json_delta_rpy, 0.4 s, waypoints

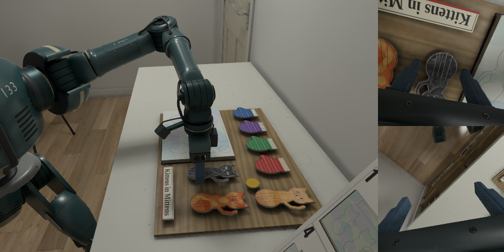R 312 -163 1134, 0 0 -100, 0 100 0, 110. L 450 273 838, 0 1 -100, -56 83 1, 68. Base. Camera 708 -182 1290, -45 72 -53, 86 51 -3

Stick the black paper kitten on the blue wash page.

{"right": {"position": {"x": -0.1, "y": -0.2, "z": 0.0}}, "left": {"position": {"x": -0.1, "y": 0.3, "z": -4.5}, "rotation": {"roll": 0.0, "pitch": -0.1, "yaw": -0.2}}, "base": {"forward": -0.2, "left": -0.1, "turn_left": 0.0}}
